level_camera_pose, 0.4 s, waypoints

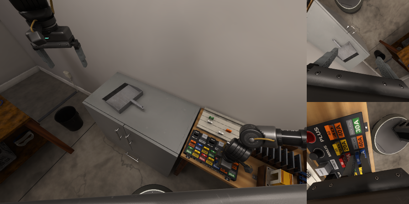R 347 760 181, 0 100 0, -51 -1 -86, 18. L -314 297 411, 0 100 0, -100 0 -5, 110. Base. Camera 805, 0 79 62, 100 0 0
R587690295500600500449499414018 L422574353500600500400500495110 B500500500

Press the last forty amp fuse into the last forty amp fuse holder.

R587686295500600500449500414018 L421574353
